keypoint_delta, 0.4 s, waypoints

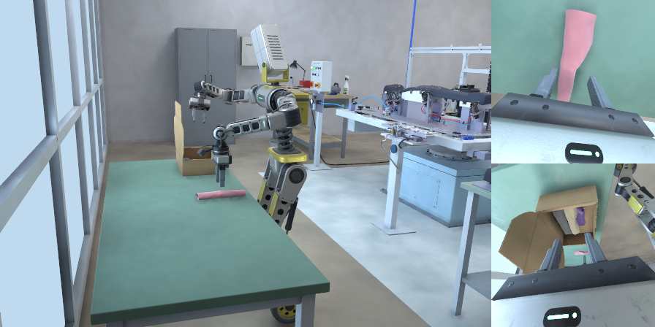R -250 355 2357, 2 84 -55, 96 14 25, 44. L -97 515 1718, 0 100 0, -26 0 96, 58. Base. Camera 580, 0 25 97, 100 -2 0

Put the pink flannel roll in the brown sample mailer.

R500500500 L502548493498501501502501501 B500500500
